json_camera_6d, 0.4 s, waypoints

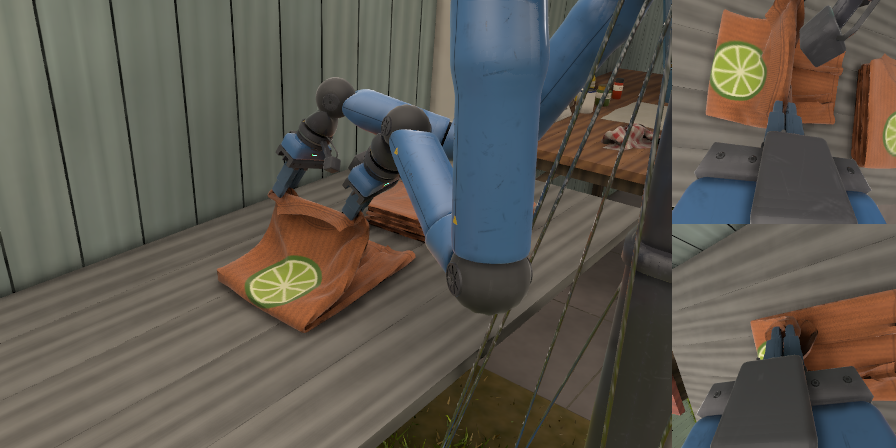R -109 -71 1284, -49 74 47, 66 -4 75, 7. L 32 -27 1162, -36 55 75, 69 -39 61, 6. Base. Camera 652, 0 -91 -42
{"right": {"position": [-0.109, -0.071, 1.284], "rotation": [-0.572, -0.672, 0.470, 0.661, -0.038, 0.749], "gripper": 0.007}, "left": {"position": [0.032, -0.027, 1.162], "rotation": [-0.636, -0.734, 0.238, 0.685, -0.395, 0.612], "gripper": 0.006}, "base": [0.000, 0.000, 0.000]}

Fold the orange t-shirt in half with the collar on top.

{"right": {"position": [-0.083, -0.053, 1.322], "rotation": [-0.561, -0.669, 0.488, 0.652, 0.006, 0.758], "gripper": 0.006}, "left": {"position": [0.060, -0.008, 1.202], "rotation": [-0.627, -0.746, 0.224, 0.685, -0.392, 0.614], "gripper": 0.006}, "base": [0.000, 0.000, 0.000]}
